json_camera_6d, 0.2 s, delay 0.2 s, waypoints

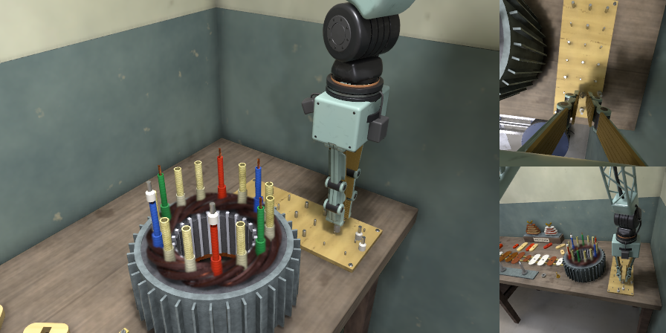R 172 82 827, 1 85 52, 61 -42 67, 18. Camera 565, -1 -85 -52
{"arm": {"position": [0.172, 0.082, 0.827], "rotation": [-0.793, -0.309, 0.526, 0.610, -0.420, 0.672], "gripper": 0.018}}

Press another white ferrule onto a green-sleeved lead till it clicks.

{"arm": {"position": [0.172, 0.093, 0.833], "rotation": [-0.792, -0.313, 0.524, 0.610, -0.418, 0.673], "gripper": 0.018}}
